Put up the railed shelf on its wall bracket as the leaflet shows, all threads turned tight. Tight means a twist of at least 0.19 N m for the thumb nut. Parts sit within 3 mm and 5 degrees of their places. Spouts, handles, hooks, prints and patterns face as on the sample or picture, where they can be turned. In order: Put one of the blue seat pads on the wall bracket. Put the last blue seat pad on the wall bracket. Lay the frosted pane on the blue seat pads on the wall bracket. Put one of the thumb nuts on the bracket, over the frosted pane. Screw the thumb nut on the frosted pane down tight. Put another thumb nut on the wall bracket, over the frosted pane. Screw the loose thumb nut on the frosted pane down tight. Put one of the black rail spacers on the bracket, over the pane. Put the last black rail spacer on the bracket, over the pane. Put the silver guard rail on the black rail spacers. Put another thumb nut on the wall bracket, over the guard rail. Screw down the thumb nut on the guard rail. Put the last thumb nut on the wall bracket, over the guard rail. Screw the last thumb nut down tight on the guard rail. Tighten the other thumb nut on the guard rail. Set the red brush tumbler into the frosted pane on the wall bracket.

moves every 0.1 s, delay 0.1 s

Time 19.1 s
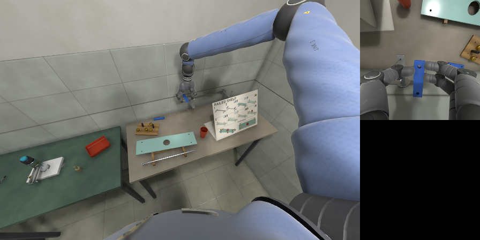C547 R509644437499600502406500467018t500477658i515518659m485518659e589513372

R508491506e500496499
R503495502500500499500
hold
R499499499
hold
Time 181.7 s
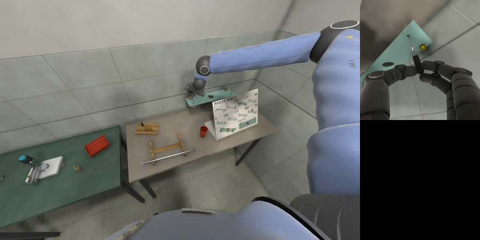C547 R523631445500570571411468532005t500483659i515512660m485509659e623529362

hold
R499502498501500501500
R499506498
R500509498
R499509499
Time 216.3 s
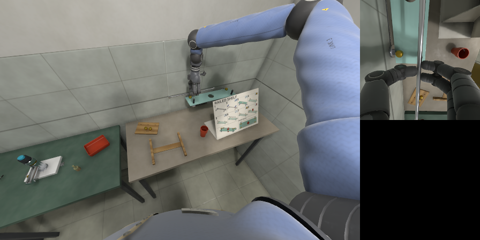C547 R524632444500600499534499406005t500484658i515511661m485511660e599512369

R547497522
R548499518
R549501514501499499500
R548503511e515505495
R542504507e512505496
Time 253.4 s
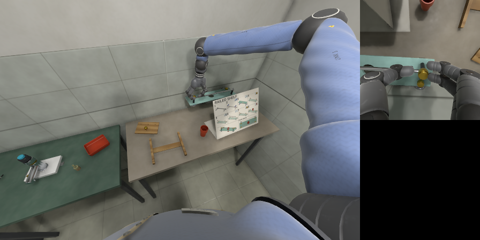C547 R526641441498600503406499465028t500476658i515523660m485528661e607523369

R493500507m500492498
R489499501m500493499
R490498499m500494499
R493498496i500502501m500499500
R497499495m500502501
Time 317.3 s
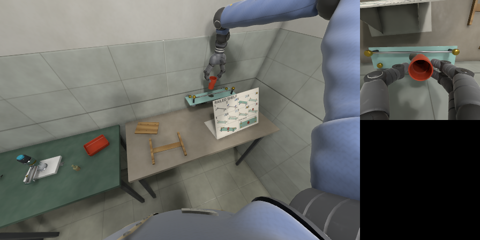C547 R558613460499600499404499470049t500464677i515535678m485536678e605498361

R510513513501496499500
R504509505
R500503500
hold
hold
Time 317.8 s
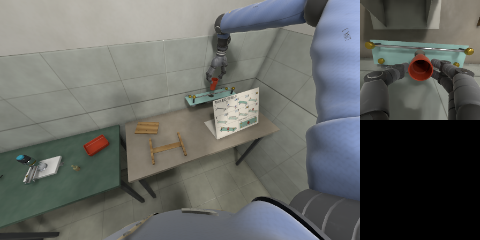C547 R562618465500600499406499466049t500464677i515535678m485536678e602503364

hold
R499499499
hold
hold
R499499499
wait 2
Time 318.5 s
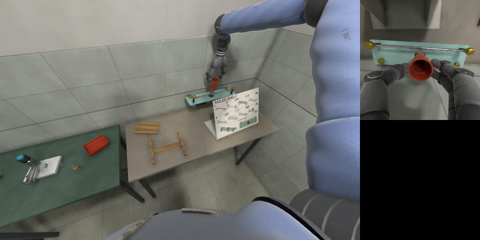C547 R562619466500600499406500466049t500464677i515535678m485536678e601504365

hold
R499502498501499500500
R499508498
R500517498e502523508
R499523499
R500526499
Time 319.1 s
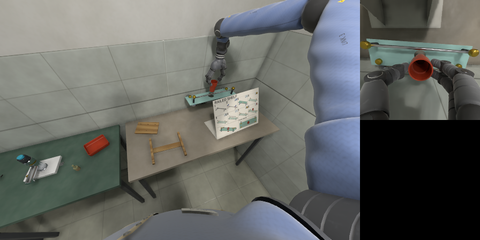C547 R562624466500600500406500465049t500464677i515535678m485536678e603507366

R500524498
R499520497
R499515498
R499513499e498520507
R499515498e500524507
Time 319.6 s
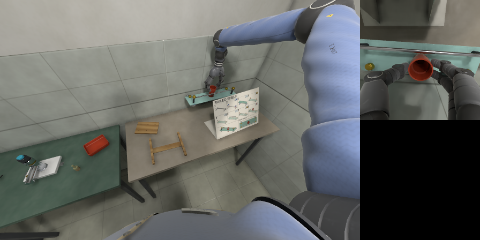C547 R562638466500600500406500465049t500464677i515535678m485536678e605517368

R500517499e499522506
R499517499
R499513499
R499510498
R499507498
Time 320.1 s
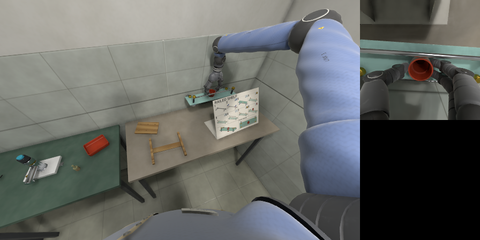C547 R562647466500600500406500465049t500464677i515535678m485536678e606524369

R499505498
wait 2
R499498499
hold
Rt500506499i500495499m500495499
Rt500502500i500498500m500498500
Rt500499500i500501500m500501500
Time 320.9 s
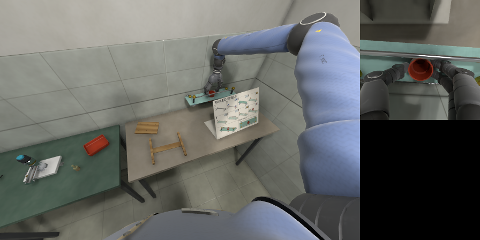C547 R562648466500600500406500465050t500463677i515535678m485536678e606525369

Rt500498500i500502500m500502500
Rt500497500i500504500m500504500
Rt500496500i500505500m500505500
Rt500491500i500510500m500508500
hold
hold
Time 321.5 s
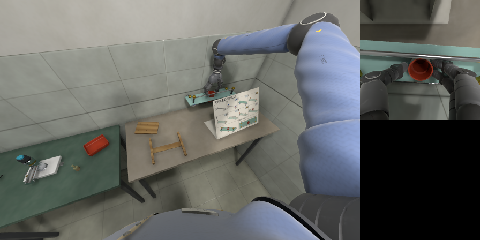C547 R562648466500600500406500465061t500458677i515541678m485542678e606525369

hold
hold
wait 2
R499495498
R499489498
R499481498
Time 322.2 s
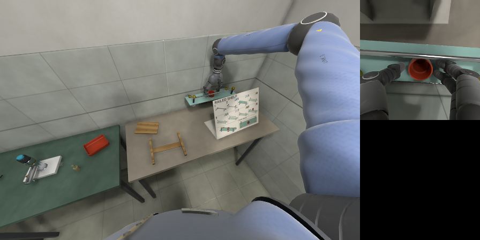C547 R562647465500600500406500465071t500452677i515547678m485546678e606524369

R499473498
R500465496502500500500
R501461493505500501500e518481487
R503461488509500503500e535481478
R504463484512500504500e546486471
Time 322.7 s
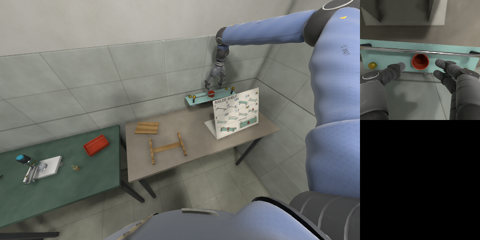C547 R563629463498600508406501465071t500452677i515547678m485546678e617514362

R503470485512500505500e543495473
R502477488510500504500e534498477
R500485492506500503500
R498489495503500502500
hold
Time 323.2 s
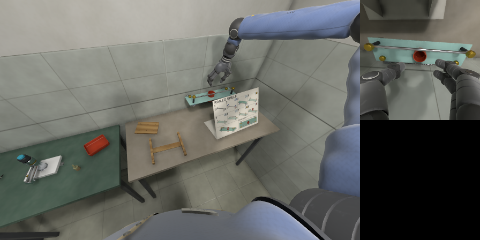C547 R564618459492597523406500465071t500452677i515547678m485546678e633511351

R499497498501500500500
hold
hold
hold
hold
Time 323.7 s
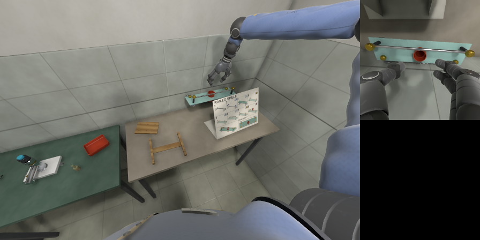C547 R564618459492597524406501465071t500452677i515547678m485546678e634511350

hold
hold
hold
hold
hold
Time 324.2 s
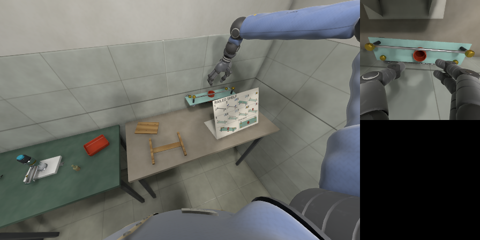C547 R564618459492597524406501465071t500452677i515547678m485546678e634511350

hold
hold
hold
hold
hold
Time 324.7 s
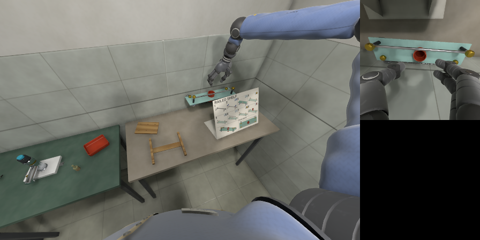C547 R564618459492597524406501465071t500452677i515547678m485546678e634511350

done
